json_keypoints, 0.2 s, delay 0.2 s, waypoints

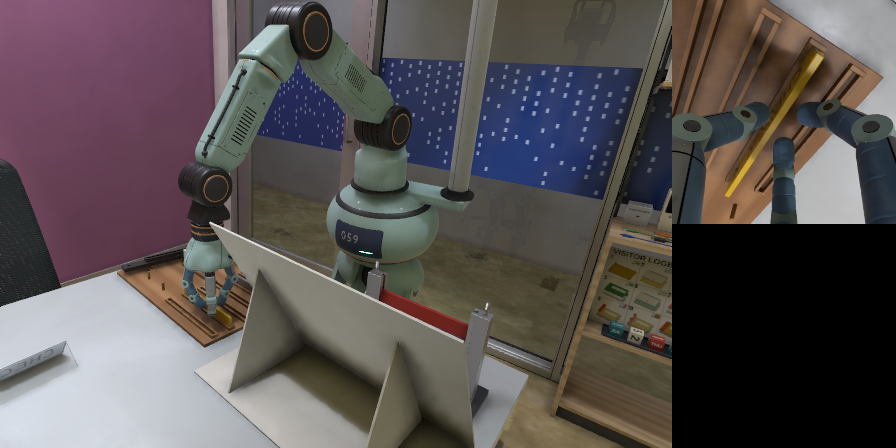R 499 -100 42, -1 0 -100, 98 -18 -1, 25, tips 0 -21 147, 18 10 146, -18 10 146. Base. Camera 994 461 491, -82 -47 -34, -52 85 7
{"arm": {"points": [499.9, -99.9, 161.7, 476.7, -96.0, 41.9, 521.1, -104.2, 41.6], "thumb": [0.0, -21.1, 146.5], "index": [17.7, 9.9, 146.2], "middle": [-17.7, 10.1, 146.1]}, "base": [0.0, 0.0, 0.000]}

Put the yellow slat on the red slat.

{"arm": {"points": [499.2, -99.6, 153.7, 474.7, -96.3, 33.9, 521.2, -104.5, 33.5], "thumb": [0.0, -21.9, 146.9], "index": [19.1, 10.5, 146.7], "middle": [-18.6, 10.4, 146.5]}, "base": [-0.7, -0.4, 0.000]}
